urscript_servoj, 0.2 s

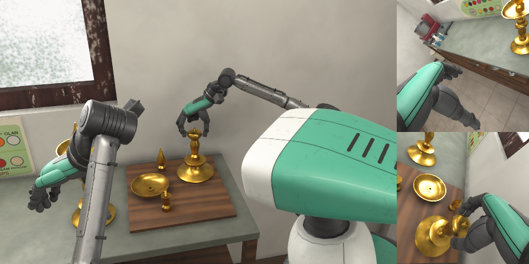R joints 118 89 -83 96 97 -73 -7, 528 -465 962, -1 0 -100, 97 25 -1, 54, tips 16 13 125, 23 81 126, 6 82 126, -10 42 57, -22 41 51. L joints 118 36 -52 100 72 -114 53, 520 133 1137, 0 0 -100, -100 0 0, 96, tips 15 12 123, 21 -106 124, 4 -106 125, -13 -107 122, -28 -104 102. Torso joints 135. Base. Camera 143 514 1568, 31 -81 -50, -94 -35 -1
servoj([2.0548, 1.5551, -1.4402, 1.6709, 1.6873, -1.2705, -0.1279]) # right
rq_move(112) # right
set_thumb([0.016, 0.013, 0.125]) # right
set_index([0.023, 0.081, 0.126]) # right
set_middle([0.006, 0.082, 0.126]) # right
set_ring([-0.010, 0.042, 0.057]) # right
set_little([-0.022, 0.041, 0.051]) # right
servoj([2.0602, 0.6257, -0.9120, 1.7373, 1.2618, -1.9978, 0.9250]) # left
rq_move(0) # left
set_thumb([0.015, 0.012, 0.123]) # left
set_index([0.021, -0.106, 0.124]) # left
set_middle([0.004, -0.106, 0.125]) # left
set_ring([-0.013, -0.107, 0.122]) # left
set_little([-0.028, -0.104, 0.102]) # left
set_torso([0.135])
set_base([0.000, 0.000, 0.0000])

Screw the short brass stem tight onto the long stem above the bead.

rq_move(105) # right
set_thumb([0.015, 0.011, 0.125]) # right
set_index([0.023, 0.083, 0.126]) # right
set_ring([-0.010, 0.040, 0.062]) # right
set_little([-0.022, 0.040, 0.056]) # right
